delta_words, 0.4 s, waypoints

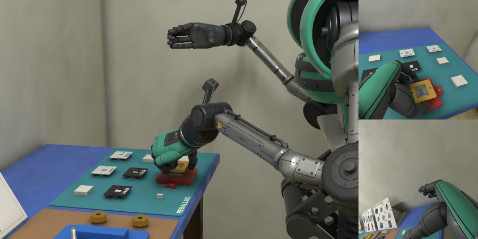R 32 137 1517, -34 14 -93, -93 -17 32, 96, tips 15 -12 123, 21 106 124, 4 106 125, -13 107 122, -28 104 102. L -10 385 1163, 15 79 60, 97 -2 -23, 32, tips 14 -15 124, 15 -78 125, 6 -45 64, -10 -43 56, -22 -42 51. Camera 420, 0 24 97, 100 1 0

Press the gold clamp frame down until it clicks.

L left 1 up 13 away 1 tipaway 0 close 10t500491500i500509500m500502510r500502510l501503509
